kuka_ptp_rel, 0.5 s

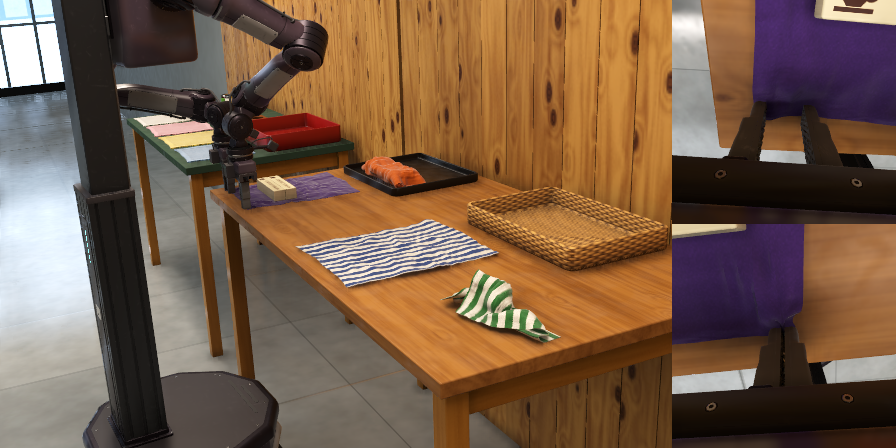R joints 60 10 -120 97 -58 -34 1, 238 -15 13, 1 0 -100, -10 -99 0, 1. L joints -26 18 -12 109 -46 -75 -123, 264 175 13, 0 0 -100, -11 -99 0, 30. Torso joints 880. Base. Camera -461 -1933 588, 43 85 -30, 88 -46 -6

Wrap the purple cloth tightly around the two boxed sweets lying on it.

R: GRIP(2.6)
L: PTP_REL {A1 0.34, A2 0.23, A3 -1.16, A4 -0.01, A5 0.67, A6 -0.20, A7 0.45}
L: GRIP(21.4)
